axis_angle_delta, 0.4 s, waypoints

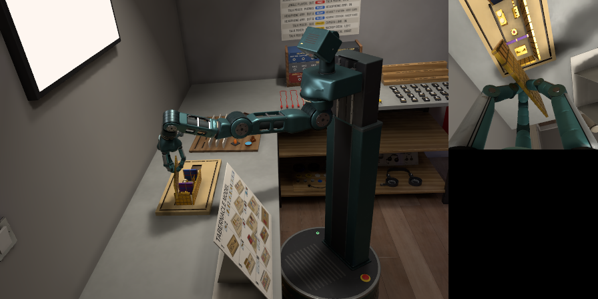R 683 -134 205, 2 5 -100, -15 99 5, 2, tips 0 -7 151, 12 7 153, -6 3 152. Base. Camera 957 1171 992, -31 -82 -48, -90 41 -11

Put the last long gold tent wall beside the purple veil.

position: -2.4 -10.8 -4.0; rotation: 0.58 -0.29 -0.76 12.8; gripper: 0.0; thumb: 0.0 0.9 -0.4; index: -1.7 -1.1 -1.1; middle: 1.5 -0.8 -1.0
base: 0.0 0.0 0.0
